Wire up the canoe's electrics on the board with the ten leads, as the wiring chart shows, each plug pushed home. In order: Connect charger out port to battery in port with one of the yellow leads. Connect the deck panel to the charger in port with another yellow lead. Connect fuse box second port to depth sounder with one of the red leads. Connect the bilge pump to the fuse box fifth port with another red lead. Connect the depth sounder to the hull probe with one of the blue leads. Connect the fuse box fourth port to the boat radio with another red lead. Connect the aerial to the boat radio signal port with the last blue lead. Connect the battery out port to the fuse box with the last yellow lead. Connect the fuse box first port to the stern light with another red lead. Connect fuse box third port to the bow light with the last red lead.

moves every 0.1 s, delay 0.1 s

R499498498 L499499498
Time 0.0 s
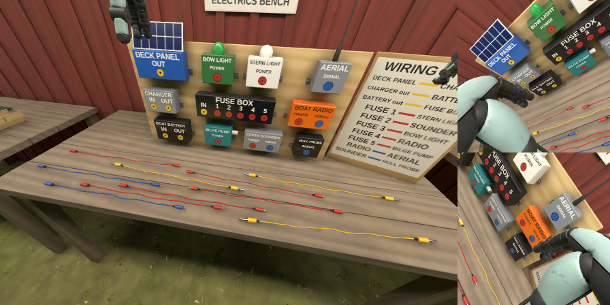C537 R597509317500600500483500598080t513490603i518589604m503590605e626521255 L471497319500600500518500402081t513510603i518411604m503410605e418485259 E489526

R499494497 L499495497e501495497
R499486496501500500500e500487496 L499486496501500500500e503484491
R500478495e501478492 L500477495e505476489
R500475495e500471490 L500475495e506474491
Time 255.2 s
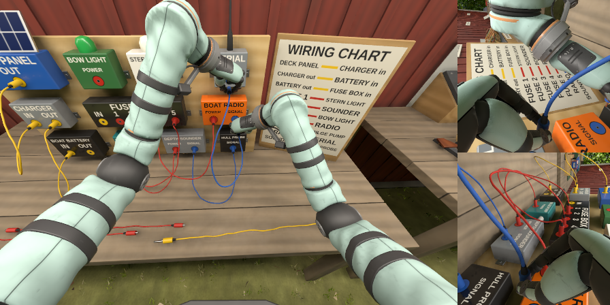C544 R509580366498576565400500497001t512530604i513550606m506538552e566592293 L503544365497578563400499497002t512471604i513451606m506462553e447563307 E500536

R499499504t502509497i502490496 L503498504t502487496i502513495
Rt501508498i501491497 Lt502492497i502508497
R501498500m500500501 L501498499t502494498i501507498
R501498499
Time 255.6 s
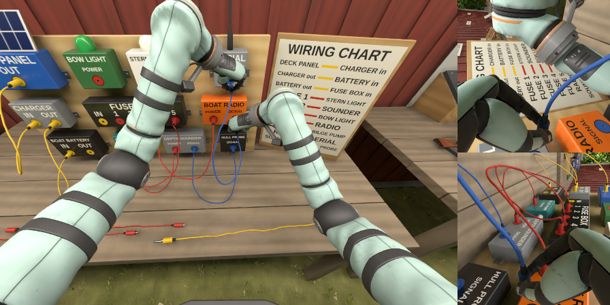C544 R508580367498576565400500497002t512529605i513550606m506538552e564590294 L503543367498577563400500497003t513471604i513451606m506462553e448562307 E500536

Rt501509497 L501499499i501507498
Lm500500501
hold
hold
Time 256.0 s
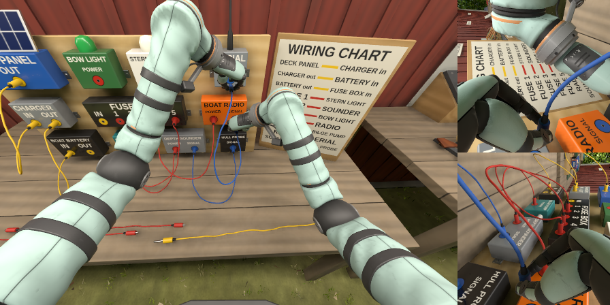C544 R508580368498576565400500497002t512529604i513550606m506538553e564590294 L503543367498577564400500497003t513472604i513451606m506462553e448562307 E500536

R502499498
L502499497
hold
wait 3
R501498503 L501499504
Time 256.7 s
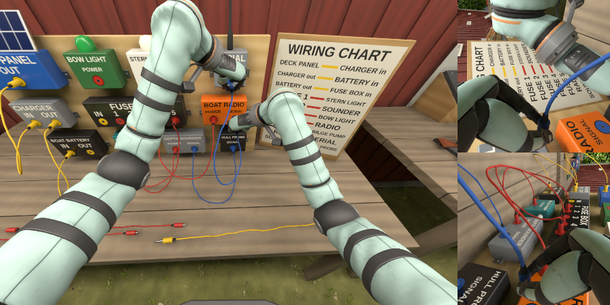C544 R508580367498576565400500497002t512529604i513550606m506538553e564590294 L504543367498577564400500496003t513472604i513451606m506462553e448562307 E500536

R501498509 L501499509500501500500
R500499515501501500500 L500498514499501500500
R500499517e500485509 L500498517
R501498515t502510497e501485509 L500499515500501500500t501493498i501508497
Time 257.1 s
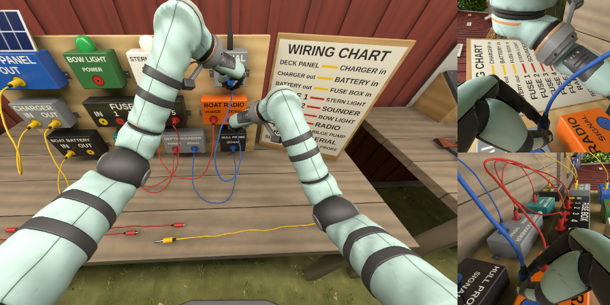C544 R508580372498575566400500497002t512529604i513550606m506538553e563588296 L503543371498578563400500498003t513472604i513451606m506462553e449560308 E500536

R502499511t502511497i502489497 L501498510t501491497i501510496
R501499507t501509498i501491498 L501498507500500500500t501489497i502511496m500500499
R501498505 L500498506t501491497i501509497
R501498504i501491497 L500499504t501493498i501506498
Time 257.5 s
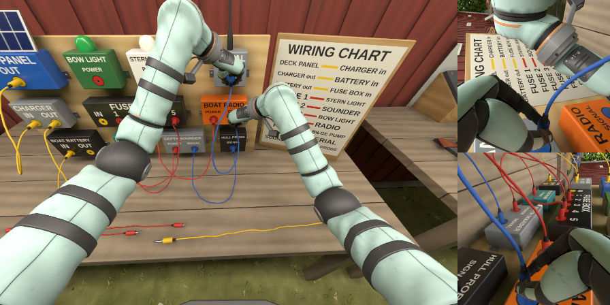C544 R508580378498575566400500498002t513530605i513550606m506538553e564584298 L503543377499578562400500499003t513472604i513451605m506462553e450556308 E500536

R501499503 L501499502
Rt501510496i502489496 Lt500492497i501508497
Rt500512496i502488496 Lt500490497i502510497
Rt500514495i502486495 L500500501t500489496i502512496
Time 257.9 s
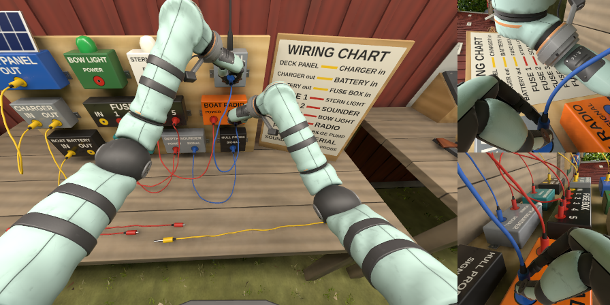C544 R508580379498575566400500498002t514530605i513550606m506538553e563583300 L503543379499578563400500498003t514472604i513451605m506462553e451555309 E500536

Rt500515494i502485494 Lt500487496i502513495
Rt501517494i503483494m500500499 Lt500486495i502515494
Rt501517493i503483493 Lt501485495
hold
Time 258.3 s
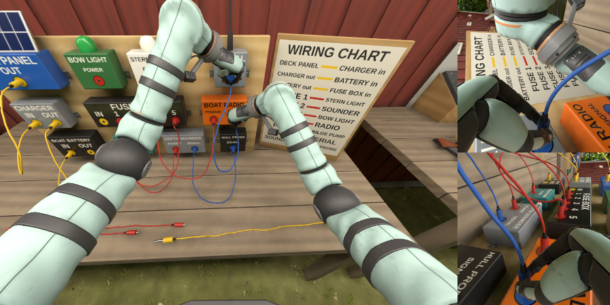C544 R508580380498575566400500498001t514530604i513550606m506538553e563583300 L503543379499578563400500498002t514471604i513452605m506462553e451555309 E500536

hold
hold
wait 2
R502500501
R502500502t501525489i505475488m500500501 L500501502t501477490i504523489
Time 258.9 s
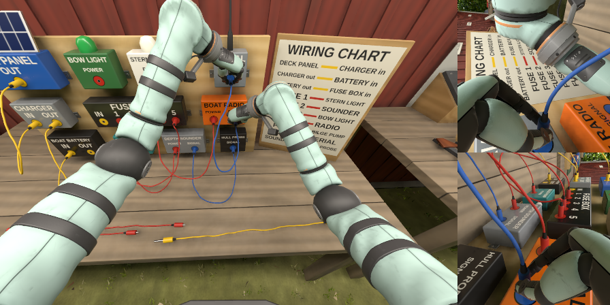C544 R508580380498575566400500498001t514530604i513550606m506538552e563583300 L503543379499578563400500498002t514471604i513451605m506462553e451555309 E500536

R502500504500501499500t503531484i507469483 L500501504500500501500t502470485i506529484
R502500505500501497500t503532483i507468482 L500500505500500503500i506530483
R501500506500500492500 L501500506500500508500
R502500507501500489500 L501500506500499511500
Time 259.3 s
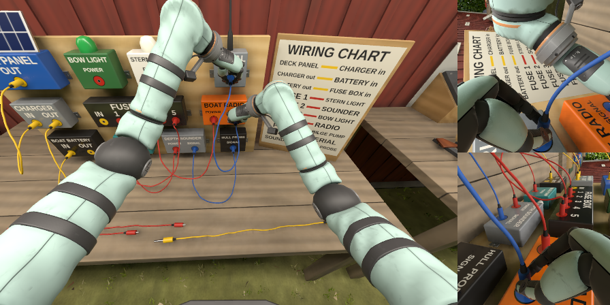C544 R508580381500575566400502498000t514531604i513549606m506538553e563582300 L503543380498578562400498499001t514470604i514452605m506462553e451554309 E500536

R503501507500500492500 L500502507500499508500
R503502508500501498500 L499502508500500502500
R503502507500501507500 L498502508500500494500
R505502507499501514500 L497503507500499487500
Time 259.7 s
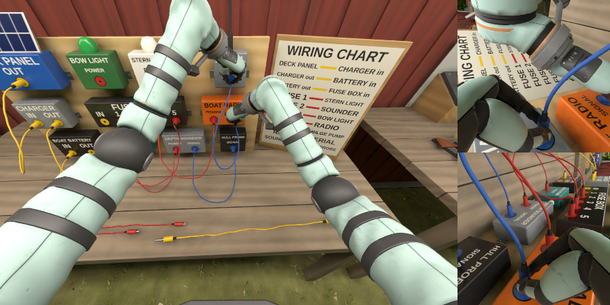C544 R508579383507574566401512498000t515531604i513550606m506538553e561578303 L503543382490577563401488499001t514470604i514452605m506462553e454549311 E500536

R505503507499500516500 L497503507500499484500
R505503507500500516500 L497503507501500484500
R504502505500501513500 L498502505501500487500
R504501504500501509500t501531484i507467481m500500499 L498502504500499490500
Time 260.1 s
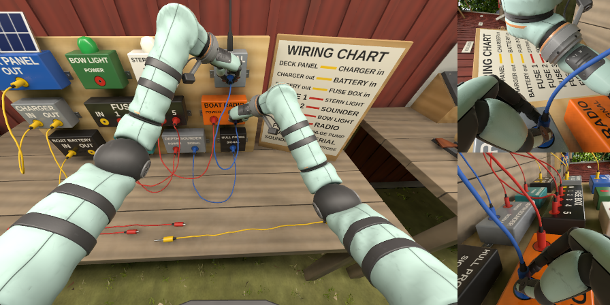C544 R508580383491575566401490497000t515531604i513550606m506538553e563583300 L503543383507577563401510499000t514470604i514452605m506462553e450557310 E500536

R503501504500501505500
R503501504
L499502504500500500500
hold
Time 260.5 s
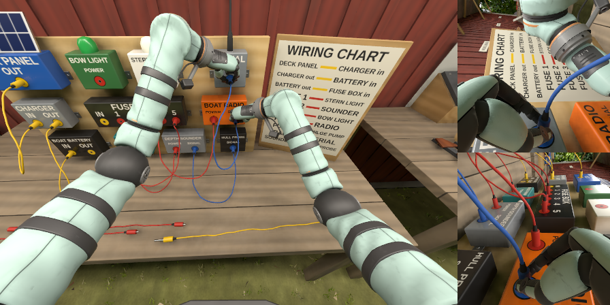C544 R508580383485574566402481498000t514531604i513550606m506538552e564585299 L503543383514577563402519498000t514470603i514451605m506462553e449560309 E500536

hold
R502501505500500497500 L500502505500499504500
R502501505500500493500 L501501506500499508500
R501501506500501488500 L501501506500500512500
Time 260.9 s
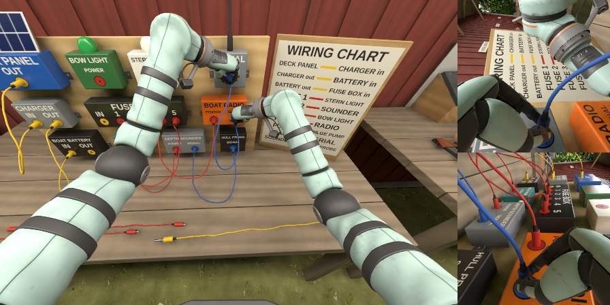C544 R508580383486574566401483498000t514531604i513549606m506538552e563585300 L503543383512577563401517498000t514470603i514451605m506462553e449559310 E500536

R501501507501501485500 L501502507499500515500i506531482
R501501507501500486500 L501502508499499514500
R501501507500501490500 L500502508499499510500
R502502507500501494500 L500502507500500506500
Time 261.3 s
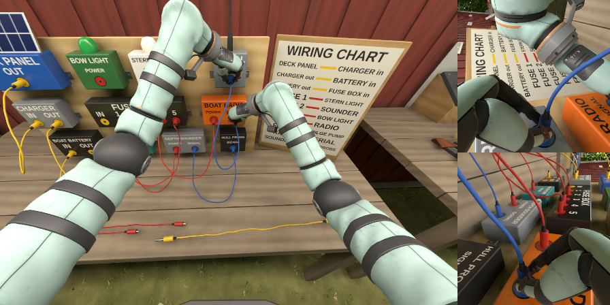C544 R508579384500575566400502497000t515531604i513549606m506538552e562580303 L503543384498578563400498499000t516470604i514452605m506462553e452551311 E500536

R503502506
R503502506t502531483i507468481 L499502506500499501500
hold
hold
R503502505500501501500t500525488i505475487 L499502506500499500500t498477490i505524488
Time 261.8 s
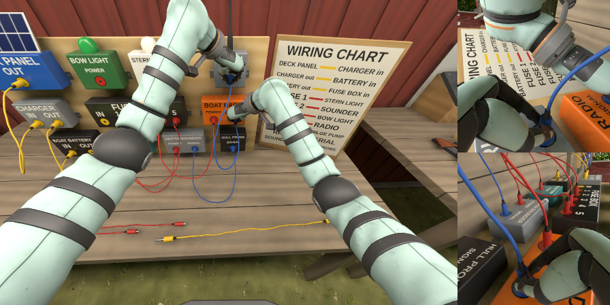C544 R508579384504575566400507497000t517531604i513549606m506538552e562578304 L503543384494578563400493499000t517470604i514452605m506462553e453549311 E500536

R503502504t499509497i501491497 L499502504500499499500t499492497i501509497
R503502503500501502500t500499500i500501500 L499502502500500497500t500501500i500499500
R502501501500500503500i500501500 L500502501500500497500t500501500i500499500
R501501498500500504500t499498500i500501500 L501501498500499497500t500502500i500499500
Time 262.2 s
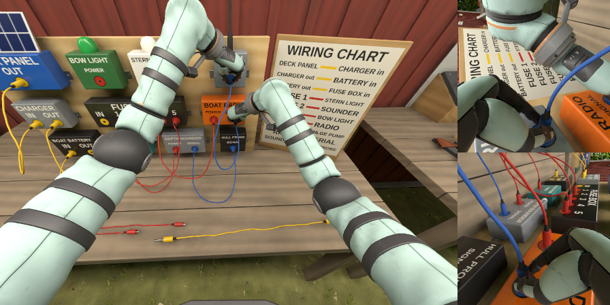C544 R508579384502575566400505498002t517530604i513551606m506538552e562579303 L503543383496578563400496499003t517471604i513451606m506462553e452551310 E500536

R501499494500500504500t499498500i500501500 L502499494500500497500t500502500i500499500
R501495492t499494500i500504500m500500501 L502495491500500498500t499505500i500495500m500500501
R501493491t498494500i500505499m500500502 L501493490t498506500m500500502
R502491488500501500500t498496500i500503499m500499506 L501491488t497504501m499501506
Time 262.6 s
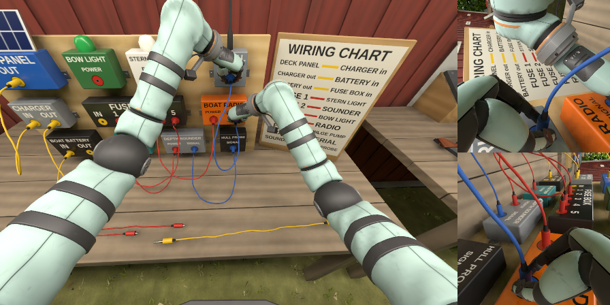C544 R508579381499575566400500498006t516527605i513553606m506538552e563581300 L503543381499578562400500498007t517475604i513448606m506462553e451553308 E500536

R504489483500502500500t497498500m500500505 L500489484501499500500t497501501m499500505
R506487475500503500500m500500505e503508495 L499487475501497500500t498499500m500500503
R509487468500505500500m500500502 L497486466500495500500m500500502e494510499
R515490463500508500500m500500502 L495487458500492501500m500500502
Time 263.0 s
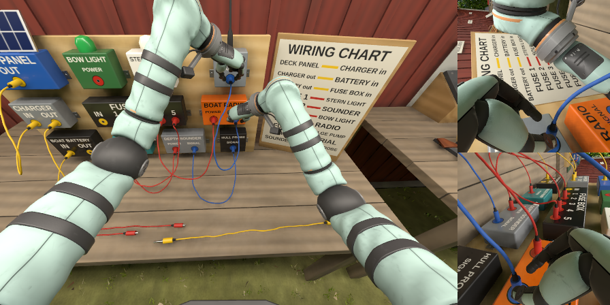C544 R509575374501575566400500501011t513523605i513556605m506537558e565583298 L503539374498577563400500496012t514478605i513444606m505463558e449555308 E500536

R522496463500510500500m499500502 L495489454501490501500t499500500
R531502468500511500500 L494492453501490501500m500500502
R538508473500512499500m500500502 L493494453501489501500m500500502
R543512478501512499500e523519479 L493495454500489501500
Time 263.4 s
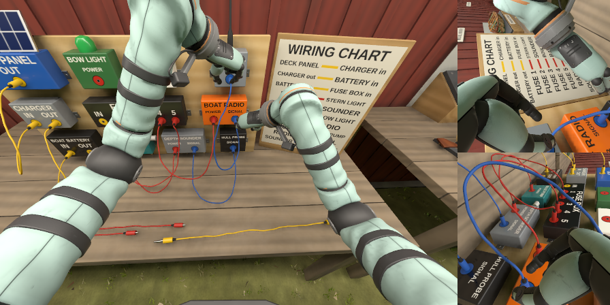C544 R518573360510574566401500515011t513523605i513556605m505537561e574591293 L499534355489576564402500483011t513477604i513444606m505463560e444558308 E500536

R545515481501512499500e522520476 L493496456500489501500m500500502
R545515483500512500500e522517476 L490502462501489501500
R543514485500511500500e521514476 L486509469500489501500e467483497
R539513487500510499500e517512477 L481519479500490500500e462491493
